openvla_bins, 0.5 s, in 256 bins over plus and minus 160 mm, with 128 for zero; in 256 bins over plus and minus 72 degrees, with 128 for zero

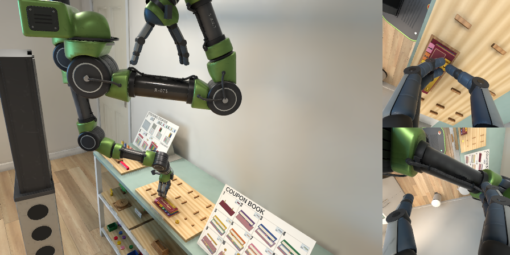R -83 -185 695, -7 93 35, 86 -13 50, 126, tips 0 -75 146, 12 74 147, -12 74 147. L -145 361 1394, -10 95 30, 40 -24 88, 1, tips 0 7 142, 12 -10 146, -12 -13 146. Base. Camera 1707, 6 -93 -35

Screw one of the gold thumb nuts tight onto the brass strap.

128 128 128 128 128 128 255 128 128 128 128 128 128 128 128 128 129 129 127 124 186 149 0 128 128 128 128 129 128 128 128 128 128 128 128
